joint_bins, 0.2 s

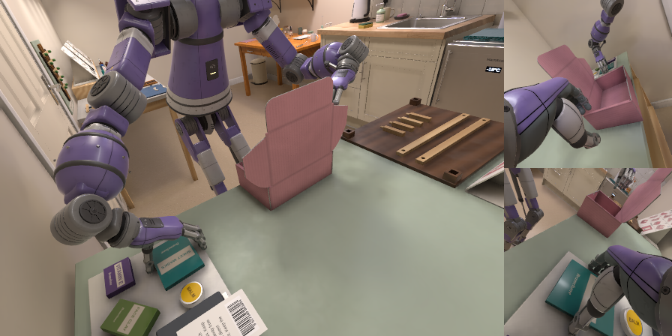R joints 76 42 -48 15 100 -89 -124, 466 -447 803, 0 0 -100, 9 100 0, 96, tips 15 -12 123, 21 106 124, 4 107 125, -12 107 122. L joints 38 28 -6 101 80 -83 -56, 460 137 922, 9 -33 -94, -25 91 -34, 46, tips 15 -16 124, 21 -77 125, 4 -77 125, -13 -78 121. Torso joints 470. Base. Camera 906 -501 1261, -68 48 -56, 64 75 -14

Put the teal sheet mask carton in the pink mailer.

127 129 128 130 128 128 129 255 128 128 128 128 128 128 128 128 128 128 128 128 128 128 128 128 128 128 128 122 128 128 128 128 128 128 128 128 128 128 128 128 128 128 128 128
